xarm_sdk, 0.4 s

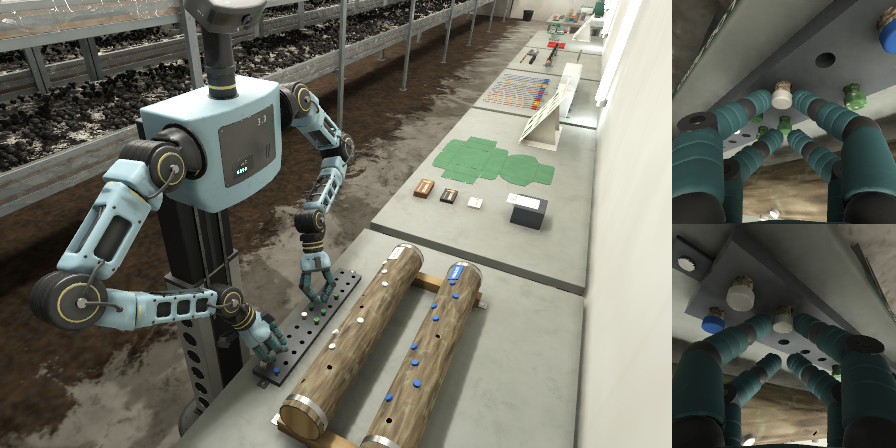R 270 -152 44, 36 35 -87, -71 71 0, 14, tips 19 -16 131, 19 14 132, -19 10 131, -19 -10 131. L 269 59 44, 35 -35 -87, 71 71 0, 13, tips 18 13 131, 19 -17 131, -19 -8 131, -19 11 131. Base. Camera 720 -733 898, -38 74 -55, 88 47 3
right.set_servo_cartesian([269.9, -151.8, 44.0, -179.9, 30.0, -135.1])
right.set_gripper_position(106)
right.move_thumb(18.8, -16.0, 131.2)
right.move_index(18.6, 14.1, 132.0)
right.move_middle(-18.6, 9.9, 131.1)
right.move_ring(-18.6, -10.0, 131.0)
left.set_servo_cartesian([269.5, 59.3, 44.0, -180.0, 30.0, 135.1])
left.set_gripper_position(101)
left.move_thumb(18.5, 13.0, 131.5)
left.move_index(18.6, -16.5, 131.1)
left.move_middle(-18.6, -8.1, 131.5)
left.move_ring(-18.6, 10.8, 130.9)
base.move(0.0, 0.0, 0.0)

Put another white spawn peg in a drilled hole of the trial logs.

right.set_servo_cartesian([270.2, -152.1, 43.6, -179.8, 30.1, -135.1])
right.set_gripper_position(0)
right.move_thumb(18.8, -11.0, 129.2)
right.move_index(18.6, 5.3, 127.8)
right.move_middle(-18.6, 2.4, 128.2)
right.move_ring(-18.6, -2.4, 128.2)
left.set_servo_cartesian([269.5, 58.9, 43.8, -180.0, 30.0, 135.1])
left.set_gripper_position(77)
left.move_thumb(18.5, 11.0, 130.1)
left.move_index(18.6, -13.7, 129.9)
left.move_middle(-18.6, -1.8, 129.4)
left.move_ring(-18.6, 5.5, 129.2)
base.move(-0.1, 0.0, 0.0)
